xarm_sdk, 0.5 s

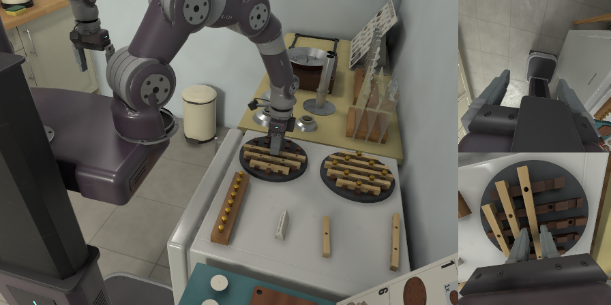R 402 -434 47, 0 -1 -100, 100 -1 0, 24. L 388 147 231, 0 0 -100, 0 -100 0, 94. Base. Camera -475 -504 704, 76 19 -62, 27 -96 3
right.set_servo_cartesian([402.4, -434.1, 47.3, -179.8, 0.5, 89.2])
right.set_gripper_position(218)
left.set_servo_cartesian([387.6, 146.8, 231.0, -180.0, 0.1, 0.0])
left.set_gripper_position(850)
base.move(0.0, 0.0, 0.0)

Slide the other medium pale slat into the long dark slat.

right.set_servo_cartesian([359.8, -495.8, 65.0, -178.9, 3.0, 104.7])
right.set_gripper_position(254)
left.set_servo_cartesian([387.0, 147.2, 231.2, -180.0, 0.0, 0.0])
base.move(-0.1, -0.1, 0.0)
